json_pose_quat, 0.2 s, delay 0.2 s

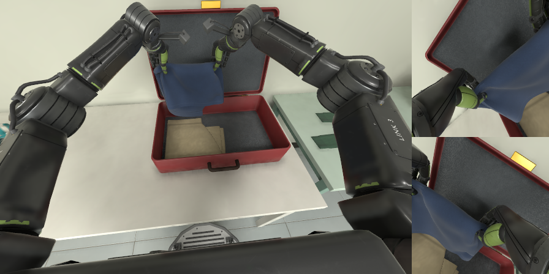R 687 -100 321, 8 21 -97, 99 11 11, 0, tips 16 45 121, 18 61 126, 4 58 124, -12 54 120, -28 55 109. L 687 102 323, 12 11 -99, -99 9 -11, 0, tips 20 -42 123, 16 -60 126, 4 -55 125, -12 -51 121, -27 -53 109. Base. Head -6 52. Camera 100 -8 618, 62 -6 -79, -10 -100 0
{"right": {"position": [0.687, -0.100, 0.321], "rotation": [0.040, -0.660, -0.743, -0.106], "gripper": 0.000, "thumb": [0.016, 0.045, 0.121], "index": [0.018, 0.061, 0.126], "middle": [0.004, 0.058, 0.124], "ring": [-0.012, 0.054, 0.120], "little": [-0.028, 0.055, 0.109]}, "left": {"position": [0.687, 0.102, 0.323], "rotation": [0.083, -0.674, 0.734, 0.001], "gripper": 0.000, "thumb": [0.020, -0.042, 0.123], "index": [0.016, -0.060, 0.126], "middle": [0.004, -0.055, 0.125], "ring": [-0.012, -0.051, 0.121], "little": [-0.027, -0.053, 0.109]}, "base": [0.000, 0.000, 0.000], "head": [-0.097, 0.901]}

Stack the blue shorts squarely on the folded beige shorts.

{"right": {"position": [0.692, -0.100, 0.281], "rotation": [0.016, -0.658, -0.741, -0.133], "thumb": [0.019, 0.070, 0.107], "index": [0.020, 0.039, 0.117], "middle": [0.005, 0.049, 0.120]}, "left": {"position": [0.692, 0.102, 0.282], "rotation": [0.106, -0.673, 0.731, -0.025], "thumb": [0.020, -0.073, 0.106], "index": [0.020, -0.037, 0.116], "middle": [0.005, -0.047, 0.121]}, "head": [-0.094, 0.901]}
